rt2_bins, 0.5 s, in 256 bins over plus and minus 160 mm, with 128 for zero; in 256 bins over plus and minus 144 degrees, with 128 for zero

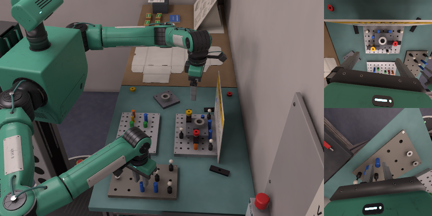R 523 -291 934, 0 0 -100, -94 34 0, 27. L 651 67 1098, 0 0 -100, 0 -100 0, 110. Camera 790 -939 1886, -20 72 -66, 97 24 -3

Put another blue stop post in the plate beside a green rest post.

0 128 127 116 128 128 128 191 128 128 128 128 128 128 0
